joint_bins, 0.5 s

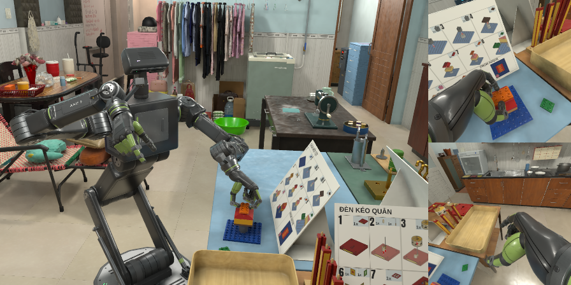R joints 118 66 -86 112 68 -83 110, 526 -296 352, 50 41 -76, 64 -77 0, 54, tips 15 0 124, 14 94 125, 7 43 74, -10 40 66, -21 39 60. L joints 64 13 -59 86 21 -91 97, 617 28 93, 24 -32 -92, -81 -58 -1, 16, tips 17 -25 107, 18 -67 108, 6 -45 62, -10 -43 56, -22 -42 50. Torso joints 345. Base. Camera 1384 -833 739, -69 64 -33, 67 74 3

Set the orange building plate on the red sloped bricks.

128 128 128 128 128 128 128 142 128 128 128 128 128 128 128 128 128 128 128 128 128 128 128 128 130 129 130 130 130 124 3 128 127 127 128 130 127 128 128 128 128 128 128 128 128 128 128 128 128 128
